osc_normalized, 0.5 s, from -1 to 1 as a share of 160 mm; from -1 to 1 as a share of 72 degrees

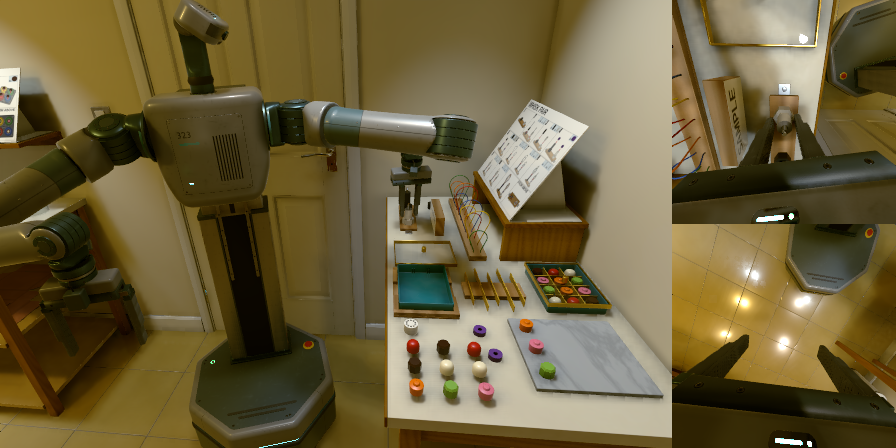R 465 -236 78, 0 0 -100, 0 100 0, 128. L -1 606 57, -10 1 -99, -13 -99 0, 38. Base. Camera 1152 160 635, -88 14 -45, 18 98 -6

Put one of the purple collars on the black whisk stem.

[0.000, 0.000, 0.000, 0.000, 0.000, 0.000, -1.00, 0.044, -0.006, 0.347, -0.001, 0.001, 0.003, 0.41, 0.000, 0.000, 0.000]
